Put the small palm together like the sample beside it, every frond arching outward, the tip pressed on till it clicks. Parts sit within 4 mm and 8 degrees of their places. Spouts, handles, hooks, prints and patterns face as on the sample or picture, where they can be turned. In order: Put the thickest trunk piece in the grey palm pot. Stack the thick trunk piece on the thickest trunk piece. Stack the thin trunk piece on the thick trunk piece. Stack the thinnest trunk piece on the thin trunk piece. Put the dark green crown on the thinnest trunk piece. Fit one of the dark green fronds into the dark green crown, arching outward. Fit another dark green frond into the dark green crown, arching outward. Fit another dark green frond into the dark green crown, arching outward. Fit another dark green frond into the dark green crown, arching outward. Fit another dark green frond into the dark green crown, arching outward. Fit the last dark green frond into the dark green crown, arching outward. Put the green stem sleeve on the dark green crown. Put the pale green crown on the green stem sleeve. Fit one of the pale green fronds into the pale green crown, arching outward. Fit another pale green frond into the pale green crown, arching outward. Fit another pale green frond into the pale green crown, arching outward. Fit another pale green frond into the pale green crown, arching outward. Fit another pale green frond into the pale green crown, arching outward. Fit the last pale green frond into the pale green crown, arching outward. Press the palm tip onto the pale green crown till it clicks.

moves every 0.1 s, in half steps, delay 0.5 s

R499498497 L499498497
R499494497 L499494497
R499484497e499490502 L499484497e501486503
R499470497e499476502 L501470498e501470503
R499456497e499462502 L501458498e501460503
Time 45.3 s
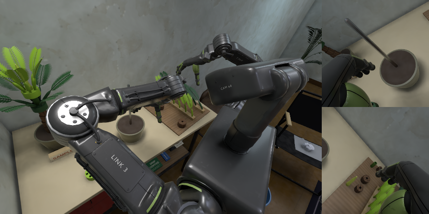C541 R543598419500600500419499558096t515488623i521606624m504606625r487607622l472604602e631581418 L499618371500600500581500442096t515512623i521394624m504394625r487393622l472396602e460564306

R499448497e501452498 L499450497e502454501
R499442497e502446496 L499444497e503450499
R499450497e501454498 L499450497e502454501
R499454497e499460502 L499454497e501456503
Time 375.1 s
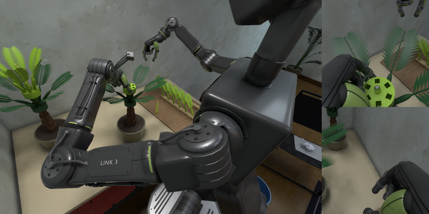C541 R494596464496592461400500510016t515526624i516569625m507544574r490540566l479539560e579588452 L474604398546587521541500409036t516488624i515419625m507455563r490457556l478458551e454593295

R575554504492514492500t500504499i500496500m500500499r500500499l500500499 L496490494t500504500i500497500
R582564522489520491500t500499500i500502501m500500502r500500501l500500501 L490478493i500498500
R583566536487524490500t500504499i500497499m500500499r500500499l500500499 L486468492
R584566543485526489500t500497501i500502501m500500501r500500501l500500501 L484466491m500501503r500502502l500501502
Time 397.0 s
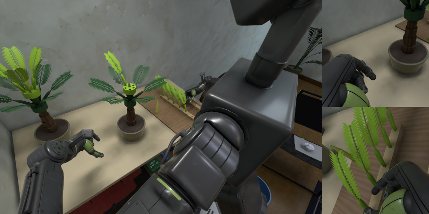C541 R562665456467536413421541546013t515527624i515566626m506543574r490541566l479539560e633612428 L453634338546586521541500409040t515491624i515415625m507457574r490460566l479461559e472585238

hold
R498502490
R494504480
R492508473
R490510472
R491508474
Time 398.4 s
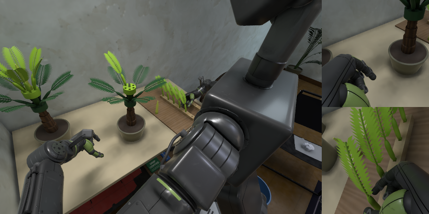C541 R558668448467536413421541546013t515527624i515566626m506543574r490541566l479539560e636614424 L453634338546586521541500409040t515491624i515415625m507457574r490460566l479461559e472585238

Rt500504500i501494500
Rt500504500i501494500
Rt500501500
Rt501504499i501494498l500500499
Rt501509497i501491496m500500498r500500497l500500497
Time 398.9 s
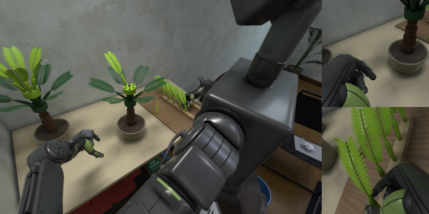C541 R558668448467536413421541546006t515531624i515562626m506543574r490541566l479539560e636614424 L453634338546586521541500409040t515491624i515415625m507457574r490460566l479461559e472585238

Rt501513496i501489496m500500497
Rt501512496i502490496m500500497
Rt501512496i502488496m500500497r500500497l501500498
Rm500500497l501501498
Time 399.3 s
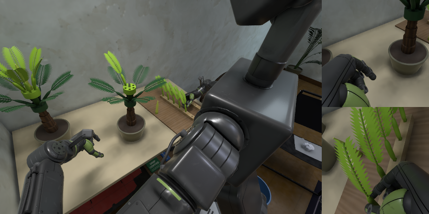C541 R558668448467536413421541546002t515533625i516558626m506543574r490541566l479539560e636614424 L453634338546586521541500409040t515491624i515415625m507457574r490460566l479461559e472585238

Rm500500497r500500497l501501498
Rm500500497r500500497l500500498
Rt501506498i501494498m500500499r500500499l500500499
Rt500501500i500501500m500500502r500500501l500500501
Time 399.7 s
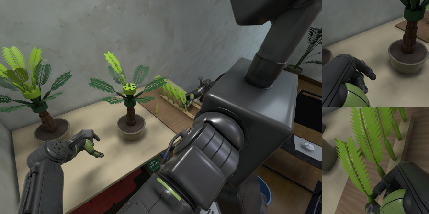C541 R558668448467536413421541546000t515535624i516556626m506543571r490540563l479539557e636614424 L453634338546586521542500409040t515491624i515415625m507457574r490460566l479461559e472585238

Rt500498500i500502500m500500502
Rt500496500i500504500
hold
hold
Rt500501500i499503500m500500502r500500502l500500501
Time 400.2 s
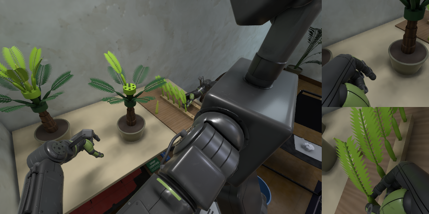C541 R558668448467536413421541546001t515534624i516557626m506543567r491540560l479540554e636614424 L453634338546586521542500409040t515491624i515415625m507457574r490460566l479461559e472585238

Rt500501500l500500502
R502498501m500499503
Rm500500502r500500502l500500502
R503498503m500500502
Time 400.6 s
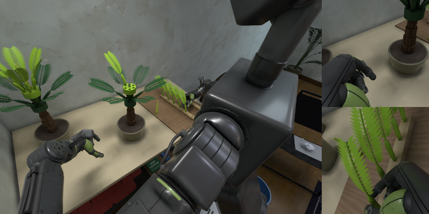C541 R558668448467536413421541546006t515530624i516560626m506544569r491540561l479540555e636614424 L453634338546586521541500409040t515491624i515415625m507457574r490460566l479461559e472585238

R503500503m500501502r499500502
R503500503r499500502l500499501
hold
Rr500500501
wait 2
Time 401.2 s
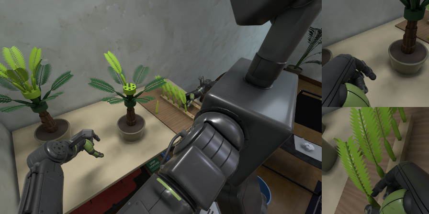C541 R559668449467536413421541546007t515531624i515563626m506543573r491540564l479540558e636614424 L453634338546586521542500409040t515491624i515415625m507457574r490460566l479461559e472585238

Rt500504500i501494500l501500501
hold
Rt500504500i501494500
Rt500504500i501493499
Rt500503499i500495498l500500499
Rt501507498i501492497m500500498r500500498l500500498
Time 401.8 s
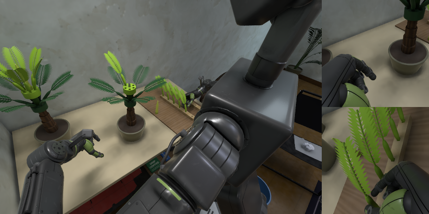C541 R559668449467536413421541546007t515531624i515563626m506544574r490540566l478539559e635614424 L453634338546586521542500409040t515491624i515415625m507457574r490460566l479461559e472585238

Rt502512496i502489496m500500497r500500497l500500497
Rt501512496
Rt501512496i502489496m500500497r500500497l501500497
Rm500500497r500500497
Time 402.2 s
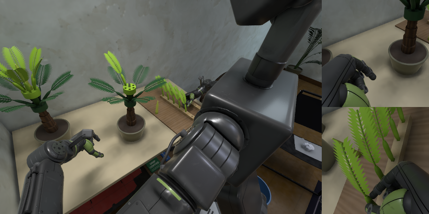C541 R559668449467536413421541546001t515534625i516557626m506544574r490540566l479539560e635614424 L453634338546586521542500409040t515491624i515415625m507457574r490460566l479461559e472585238

Rm500500497l501501498
Rm500500497r500500497l500500498
hold
Rm500500497r500501497l500500498
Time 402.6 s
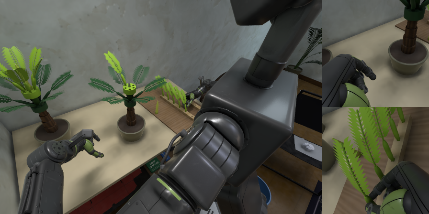C541 R559668449467536413421541546000t515535624i516556626m506544572r490540563l479539557e635614424 L453634338546586521542500409040t515491624i515415625m507457574r490460566l479461559e472585238

Re494514489
Re488530477
Rm500500497r500501498l500501498e483536475
R500492500e484530478
R500480500e492516483
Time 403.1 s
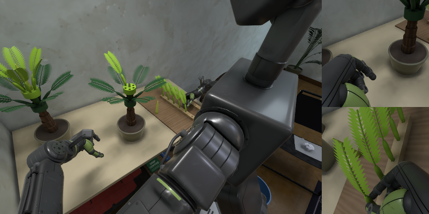C541 R559668449467536413421541546000t515535624i516556625m506544567r490540559l479540554e635614424 L453634338546586521541500409040t515491624i515415625m507457574r490460566l479461559e472585238

R501470498m500501499r499501499l500501499e503502493
R501464498
R498456499
R492444499
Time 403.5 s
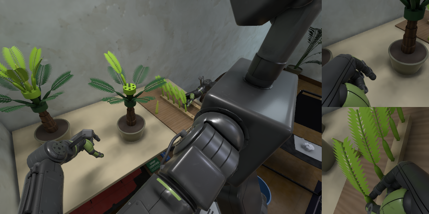C541 R559668449467536413421541546000t515535624i516556625m507544564r490541557l479540552e633619421 L453635338546586521542500409040t515491624i515415625m507457574r490460566l479461559e472585238

R483430499500504500500
R467414496500508500500
R454404491500510500500
R444400484500512500500
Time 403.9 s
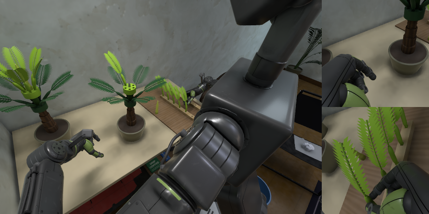C541 R559661449467536413422541546000t515535624i516556625m507545563r490542556l478542551e633620418 L453634338546586521541500409040t515491624i515415625m507457574r490460566l479461559e472585238

R438402477500514500500
R434406471501516503500
R433410469499516502500
R429412467499516502500
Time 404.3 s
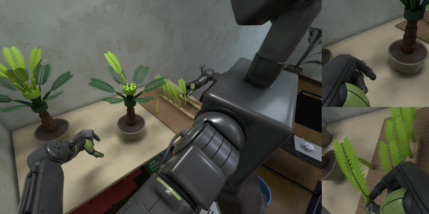C541 R555648449465536414423541549000t515535624i516556625m507545563r490542556l478542551e637617420 L453634338546586521541500409040t515491624i515415625m507457574r490460566l479461559e472585238

R428414464500516500500
R430416461500514500500
R429416458499516502500
R427418457499516502500
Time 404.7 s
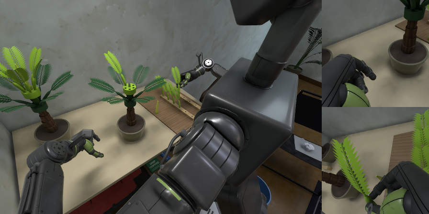C541 R539624444455537419429540558000t515535624i516556625m507545563r490542556l478542551e638613423 L453634338546586521541500409040t515491624i515415625m507457574r490460566l479461559e472585238

R427422457500516500500e427480553
R425422457500516500500e403492547
R424422454500516500500e383494543
R423424451502516501500e367494534
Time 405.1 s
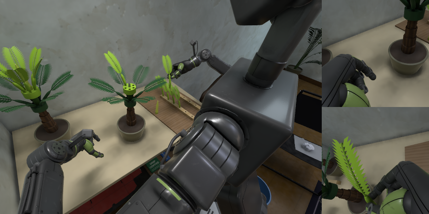C541 R522606436446537425436540566000t515535624i516556625m507545563r490542556l478542551e633608432 L453634338546587521541500409040t515491624i515415625m507457574r490460566l479461559e472585238

R423426451502516501500
R419428450501516503500
R417440451501516503500
R413466454502514501500
